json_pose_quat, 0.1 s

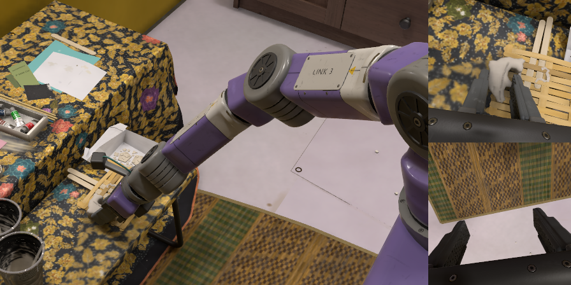R 426 52 41, 0 0 -100, 0 100 0, 94. L 105 724 31, -5 58 -81, 100 9 1, 33. Camera -596 128 1092, 64 33 -69, 50 -87 4
{"right": {"position": [0.426, 0.052, 0.041], "rotation": [0.000, 0.000, 1.000, 0.000], "gripper": 0.094}, "left": {"position": [0.105, 0.724, 0.031], "rotation": [0.225, -0.640, -0.704, -0.210], "gripper": 0.033}}

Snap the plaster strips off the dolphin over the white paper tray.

{"left": {"position": [0.108, 0.723, 0.030], "rotation": [0.224, -0.646, -0.698, -0.214], "gripper": 0.024}}
